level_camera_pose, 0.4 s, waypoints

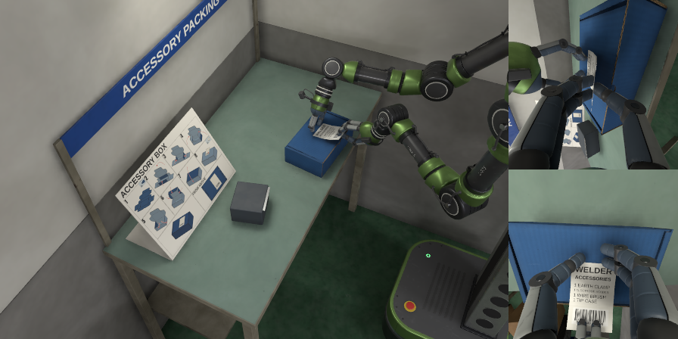R 156 1341 1347, -12 99 6, 44 0 90, 22, tips 0 -20 145, 12 19 147, -12 20 147. L 251 1322 1280, -72 47 51, 38 88 -27, 0, tips 0 6 145, 12 -5 145, -12 -5 146. Base. Camera 2259, -4 76 65, 100 5 0
R539835587488599506544500590022t500500500i500500500m500500500 L563830570428547551538588473000t500500500i500500500m500500500 B500500500

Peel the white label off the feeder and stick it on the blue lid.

R540838588488599506544500590036i500499500m500526505 L562826571429549550540587471000t500475485i500519490m500524486
